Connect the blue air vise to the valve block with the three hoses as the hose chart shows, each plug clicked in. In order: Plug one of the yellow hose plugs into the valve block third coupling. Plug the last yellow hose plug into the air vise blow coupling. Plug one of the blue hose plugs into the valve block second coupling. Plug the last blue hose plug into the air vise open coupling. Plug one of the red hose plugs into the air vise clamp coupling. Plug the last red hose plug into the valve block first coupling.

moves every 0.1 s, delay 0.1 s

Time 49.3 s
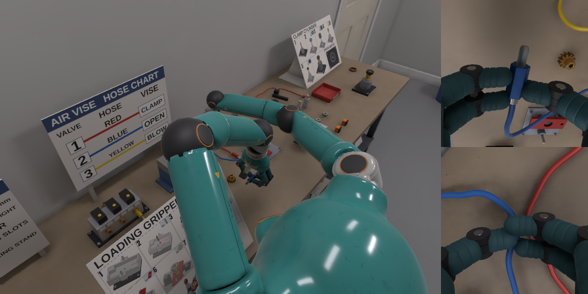C542 R483713510479594528597516519000t500494629i512499628m488507631e558654454 L524680415502598521421489560007t500514630i512490630m488490631e483589352

R526492524508491498500t500509494i500496498m500491495 L491469514508507501500
R522493520507491498500 L493474512507505501500
R518495516505493498500 L494479510506504501500
R512496512503496499500 L496486507504503501500
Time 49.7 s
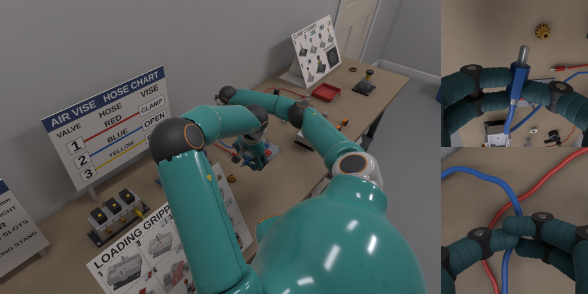C542 R494710520477591535594510534000t500495630i512499629m488507631e568652458 L520667421503595531426481565007t500514630i512490630m488490631e479585347

R508498508502497499500 L497491504502502500500
L499495502501501500500
R501500501501500500500
L500501500
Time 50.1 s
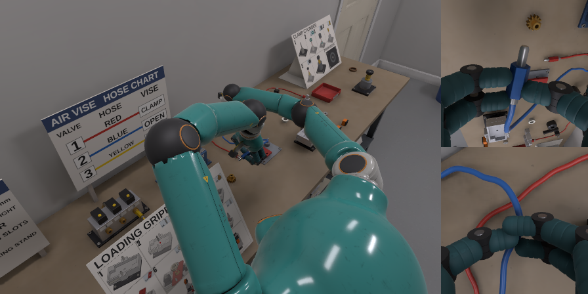C542 R497709523477590537592508538000t500495630i512499629m488507631e571651458 L519664423503594534428479566007t500514630i512490630m488490631e478584345

hold
hold
hold
hold
